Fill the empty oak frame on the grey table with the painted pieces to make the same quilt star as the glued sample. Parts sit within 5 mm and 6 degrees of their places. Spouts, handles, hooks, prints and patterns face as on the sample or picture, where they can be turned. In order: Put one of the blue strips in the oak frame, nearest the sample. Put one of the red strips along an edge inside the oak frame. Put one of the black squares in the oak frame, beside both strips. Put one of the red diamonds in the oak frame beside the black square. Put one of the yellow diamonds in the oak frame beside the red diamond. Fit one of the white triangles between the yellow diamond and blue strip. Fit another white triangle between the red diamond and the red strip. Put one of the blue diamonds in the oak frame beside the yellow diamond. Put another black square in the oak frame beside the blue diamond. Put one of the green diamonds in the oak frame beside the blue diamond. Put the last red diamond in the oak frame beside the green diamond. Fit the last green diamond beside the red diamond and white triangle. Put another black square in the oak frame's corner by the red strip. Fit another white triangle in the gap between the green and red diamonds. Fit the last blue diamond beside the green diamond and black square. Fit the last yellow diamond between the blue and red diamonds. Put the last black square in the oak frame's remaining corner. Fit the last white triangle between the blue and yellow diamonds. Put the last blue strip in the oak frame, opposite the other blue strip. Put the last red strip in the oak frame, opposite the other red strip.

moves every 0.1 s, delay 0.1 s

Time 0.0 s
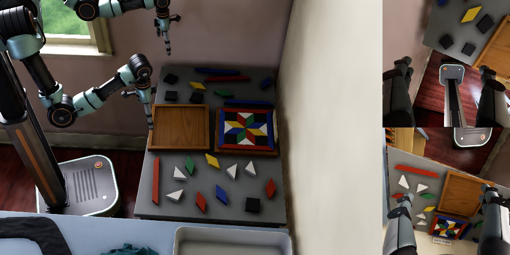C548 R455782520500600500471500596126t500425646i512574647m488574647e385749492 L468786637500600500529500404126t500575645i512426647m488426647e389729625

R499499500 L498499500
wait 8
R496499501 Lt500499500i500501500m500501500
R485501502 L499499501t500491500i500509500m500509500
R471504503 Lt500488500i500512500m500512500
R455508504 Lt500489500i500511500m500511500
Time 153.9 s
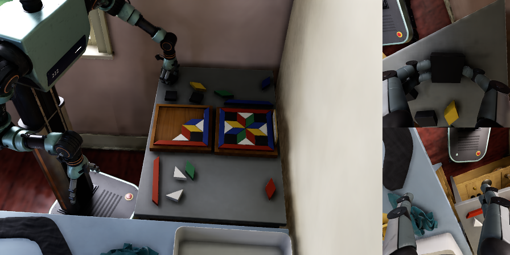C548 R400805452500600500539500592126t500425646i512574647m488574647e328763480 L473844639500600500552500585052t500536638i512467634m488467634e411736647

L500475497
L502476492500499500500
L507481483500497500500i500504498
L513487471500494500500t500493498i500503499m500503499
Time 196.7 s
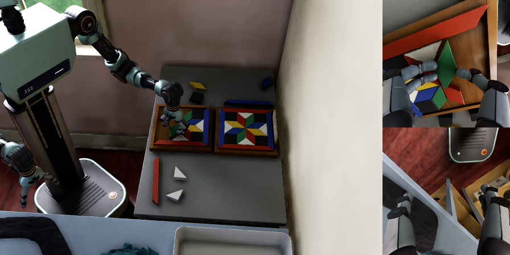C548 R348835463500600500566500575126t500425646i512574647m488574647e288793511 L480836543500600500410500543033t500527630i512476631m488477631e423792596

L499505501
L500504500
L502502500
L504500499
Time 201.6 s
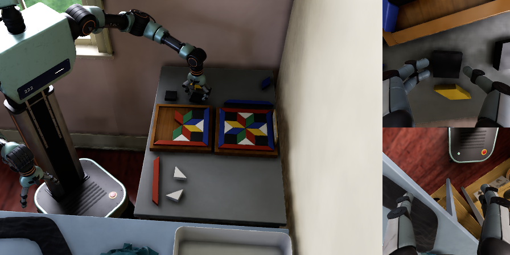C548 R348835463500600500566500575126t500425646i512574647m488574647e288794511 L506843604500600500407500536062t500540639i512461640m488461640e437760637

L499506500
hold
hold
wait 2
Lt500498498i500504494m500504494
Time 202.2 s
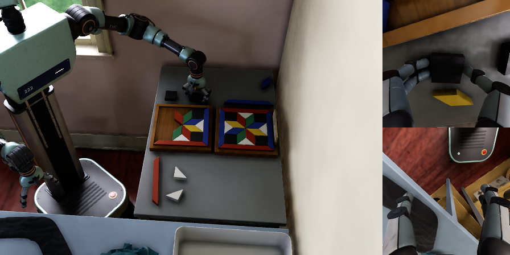C548 R348835463500600500566500575126t500425646i512574647m488574647e288794511 L506844604500600500407500536062t500540639i512461640m488461640e437761636

Lt500495493i500505493m500505493
Li500505493m500505493
Li500505495m500505495
Lt500500502i500501500m500501500
Lt500499505i500502501m500502501
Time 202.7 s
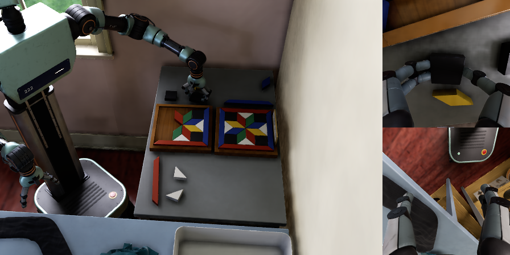C548 R348835463500600500566500575126t500425646i512574647m488574647e288794511 L506844604500600500407500536053t500537633i512467632m488467632e437761636

Lt500495504i500502502m500502502
Lt500494501i500504500m500504500
L499497500t500494499i500505497m500505497
L499487500t500493496m500506496
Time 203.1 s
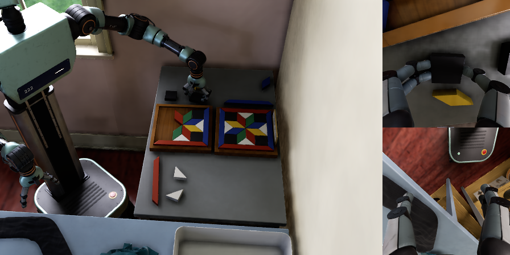C548 R348835463500600500566500575126t500425646i512574647m488574647e288794511 L506844604500600500407500536052t500536638i512467634m488467634e437761636

L499476499m500505497
L497473495
L493478490500499500500m500504499
L486485478500497501500
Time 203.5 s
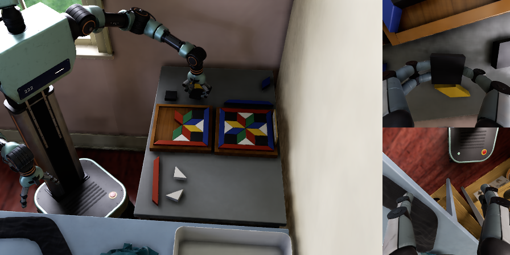C548 R348835463500600500566500575126t500425646i512574647m488574647e288793511 L505836602501600500406501535051t500536635i512467632m488467632e439753640

L481492467500495501500
L475496456500494500500
L472496450500493500500
L470496446500493500500
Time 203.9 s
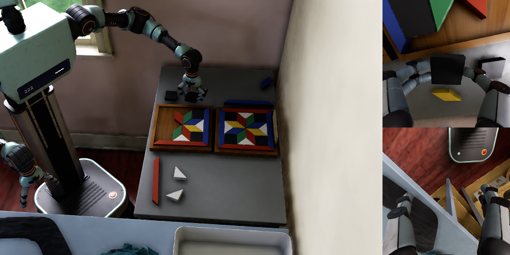C548 R348835463500600500566500575126t500425646i512574647m488574647e288794511 L498834589500600500404500529051t500536635i512467632m488467632e437760637

L470497444499492500500
L469499445500492500500
L469499446500493500500
L469500445500493500500
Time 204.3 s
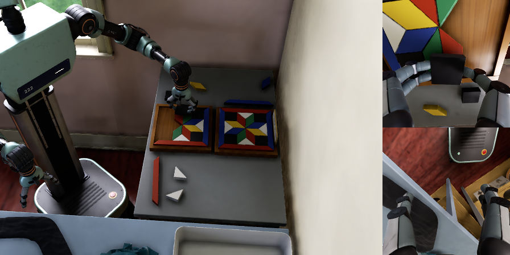C548 R348835463500600500566500575126t500425646i512574647m488574647e288794511 L485833567500600500402500519051t500536635i512467632m488467632e429780621

L471501447500493500500
L473502451500493500500
L477502460500495500500
L483502472500496500500
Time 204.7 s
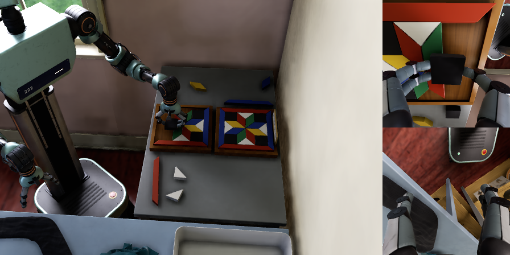C548 R348835463500600500566500575126t500425646i512574647m488574647e288794511 L474834546500600500400500509051t500536635i512467632m488467632e418793599

L490502483
L495501492500499500500
hold
hold
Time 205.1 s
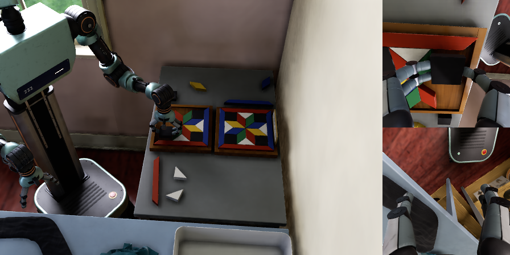C548 R348835463500600500566500575126t500425646i512574647m488574647e288793511 L471835539500600500400500506051t500536635i512467632m488467632e415795592

hold
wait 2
L498500500500499500500
L498501500500499498500
L497503500500499495500
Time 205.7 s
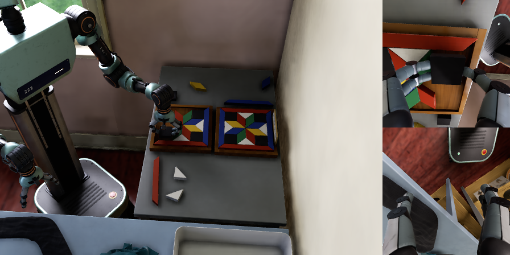C548 R348835463500600500566500575126t500425646i512574647m488574647e288794511 L471835539501600500400501505051t500536635i512467632m488467632e414795592

L497504501499500493500
L498505500499500492500
L498505501500500492500
L498505500500500492500
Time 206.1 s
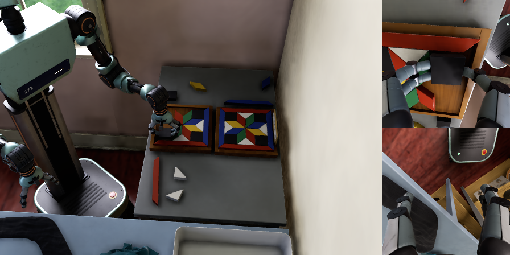C548 R348835463500600500566500575126t500425646i512574647m488574647e288793511 L470838539511599500401511505051t500536635i512467632m488467632e408797593

L498505500499500492500
L500503499
L501501498500500497500
L502500497
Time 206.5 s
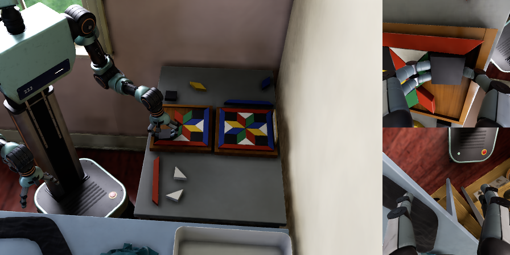C548 R348835463500600500566500575126t500425646i512574647m488574647e288794511 L470839539518598499402518505051t500536635i512467632m488467632e403798593

L501501498500500500500
L501500499
hold
hold
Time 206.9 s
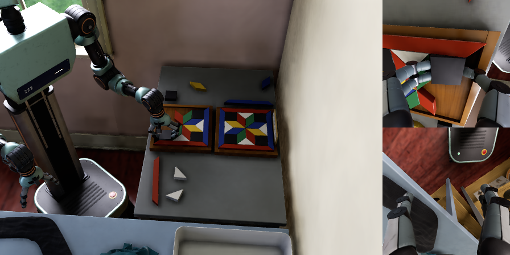C548 R348835463500600500566500575126t500425646i512574647m488574647e288794511 L471840538518598499402518505051t500536635i512467632m488467632e404798592

Lt500494497i500503500m500503500
L499498500t500498499i500501500m500501500
L499497500t500501501i500499501m500499501
L499497500t500502504i500498503m500498503
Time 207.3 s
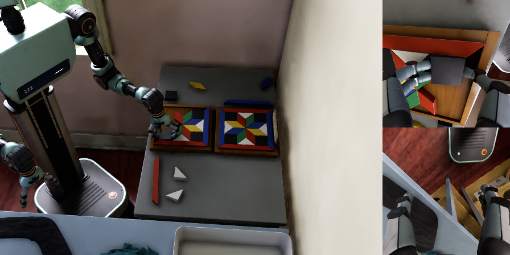C548 R348835463500600500566500575126t500425646i512574647m488574647e288794511 L471839538518598499402518505053t500537635i512467633m488467632e404798592

L500496500t500503505i500497505m500497505
L500495500t500502504i500497505m500497505
L499493501i500497504m500497504
L499491501500500501500t500500499
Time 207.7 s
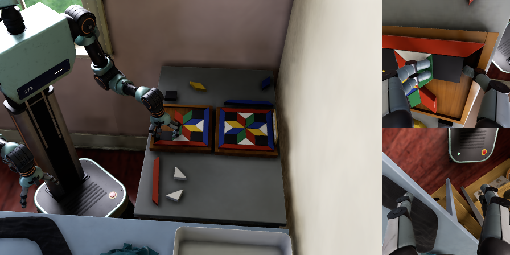C548 R348835463500600500566500575126t500425646i512574647m488574647e288794511 L471838538518598499402518505060t500540640i512463638m488463638e404798592

L500487500500500506500
L501486498500499511500
L504490489500495510500
L507496477500490506500
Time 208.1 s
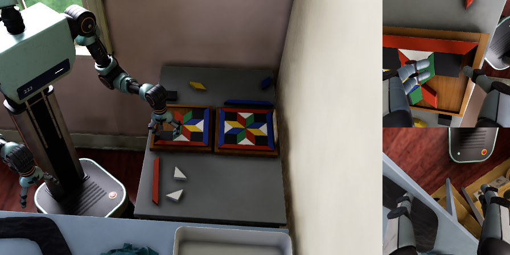C548 R348835463500600500566500575126t500425646i512574647m488574647e288793511 L472833536508600500400508502061t500540638i512462639m488462639e412796589

L510499461499484504500
L512498450499480504500
L514498446500478504500
L514498446500478503500
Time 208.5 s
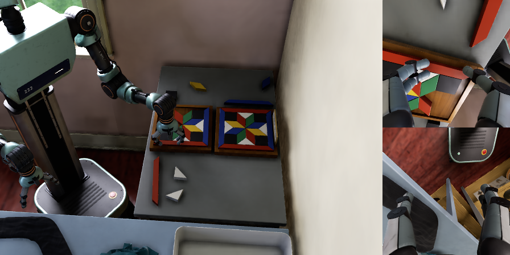C548 R348835462500600500566500575126t500425646i512574647m488574647e288793511 L477833515501600501404501473061t500540638i512462639m488462639e417793568

L514499446499478501500
L514501448499478500500
L512503454499480500500
L510504461500484499500
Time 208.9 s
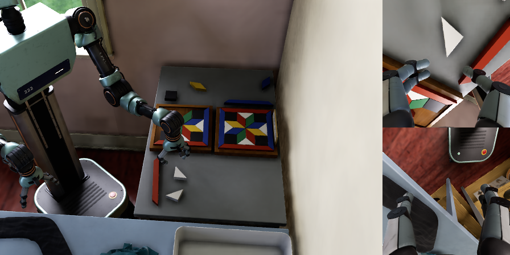C548 R348835463500600500566500575126t500425646i512574647m488574647e288793512 L482834496499600500414500448061t500540638i512462639m488462639e424783550

L507507472500488499500
L504508482499493499500
L502505494499497500500
L500501499
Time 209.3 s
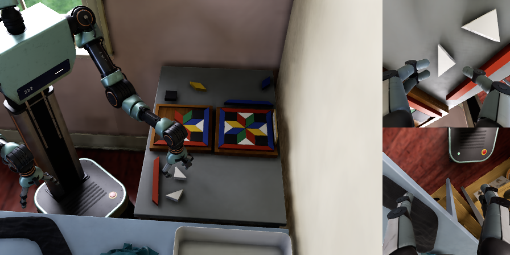C548 R348835462500600500566500575126t500425646i512574647m488574647e287793512 L485837488500600500421500438061t500540638i512462639m488462639e428777543

hold
hold
hold
L499511501t500498497i500504494m500504494
L499521502t500494492i500505493m500505493
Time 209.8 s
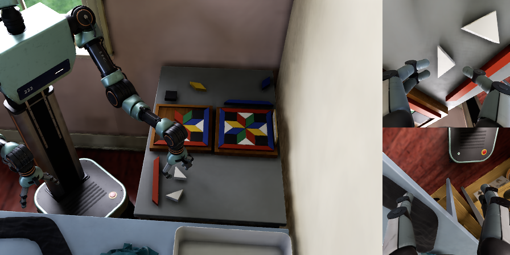C548 R348835463500600500566500575126t500425646i512574647m488574647e287793512 L485837488500600500421500438060t500540638i512462639m488462639e428777543

L499521502i500505493m500505493
L499513501i500504496m500505496
L499505501i500505498m500505498
L499501501t500500499m500505499
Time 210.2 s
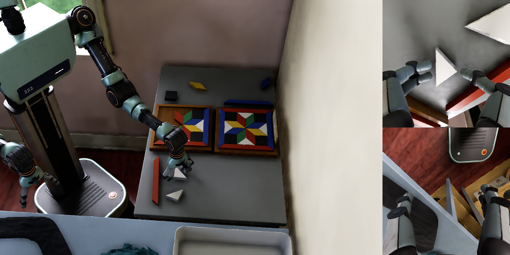C548 R348835463500600500566500575126t500425646i512574647m488574647e287793512 L484845488500600500421500438048t500534631i512468631m488469631e428777544

Lt500499499i500505500m500505500
Lt500497499i500505500m500505500
Lt500496500i500505500m500505500
Lt500496500i500505500m500505500
